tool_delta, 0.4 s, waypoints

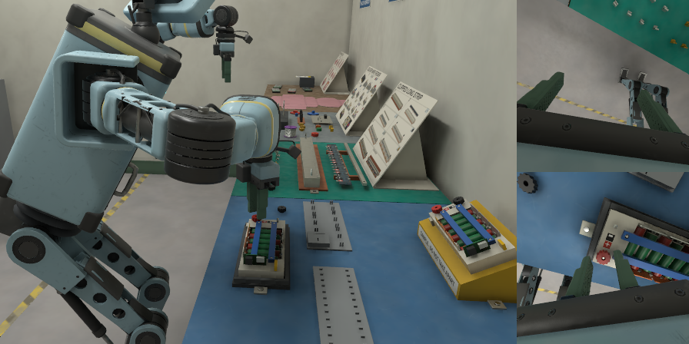R 4 399 904, 0 100 0, 48 0 -88, 32. L -113 185 1603, 0 100 0, 16 0 -99, 110. Base. Camera 1257, 1 32 95, 100 -2 0

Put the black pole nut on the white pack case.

R537476491500500433500 L500500500 B500500500
